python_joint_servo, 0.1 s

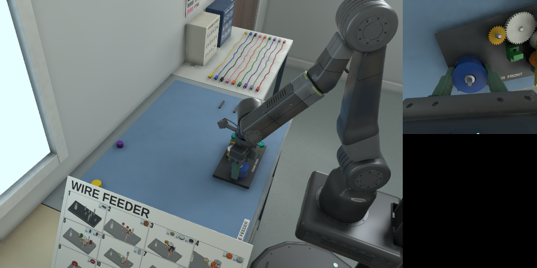R joints -20 26 115 0 39 30, 395 54 893, 0 0 -100, -17 -99 0, 54. Torso joints 440. Base. Camera 253 843 1688, 26 -72 -64, -92 -39 7
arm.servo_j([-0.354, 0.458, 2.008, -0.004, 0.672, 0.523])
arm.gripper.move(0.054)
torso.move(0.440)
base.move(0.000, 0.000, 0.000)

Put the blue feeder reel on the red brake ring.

arm.servo_j([-0.355, 0.458, 2.010, -0.004, 0.671, 0.523])
arm.gripper.move(0.069)
